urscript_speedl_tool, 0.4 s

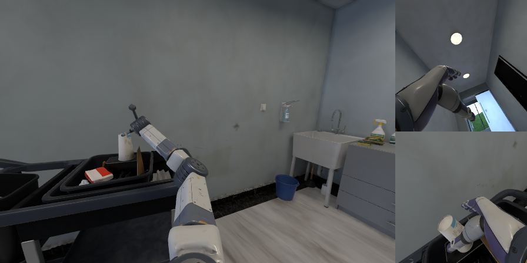R -373 179 816, -82 42 39, 43 0 90, 96, tips 15 -11 123, 21 105 124, 4 106 125, -13 106 122, -28 104 102. L -539 456 -237, -100 1 1, 1 100 0, 96, tips 15 12 123, 21 -106 124, 4 -106 125, -13 -107 122, -28 -104 102. Base. Head -86 12. Camera 1332, 0 21 98, 100 0 0

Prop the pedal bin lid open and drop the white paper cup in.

speedl(in_tool([-0.005, 0.013, 0.137, 0.00, 0.00, 0.00]), a=5) # right
rq_move(13) # right
set_thumb([0.000, 0.009, 0.001]) # right
set_index([0.000, -0.008, 0.000]) # right
set_middle([0.000, -0.003, 0.000]) # right
set_ring([0.000, -0.008, 0.000]) # right
set_little([0.000, -0.009, 0.002]) # right
speedl(in_tool([0.000, 0.000, 0.000, 0.00, 0.00, 0.00]), a=5) # left
rq_move(0) # left
set_thumb([0.000, 0.000, 0.000]) # left
set_index([0.000, 0.000, 0.000]) # left
set_middle([0.000, 0.000, 0.000]) # left
set_ring([0.000, 0.000, 0.000]) # left
set_little([0.000, 0.000, 0.000]) # left
set_base([0.000, 0.000, 0.000])
set_head([0.00, 0.00])
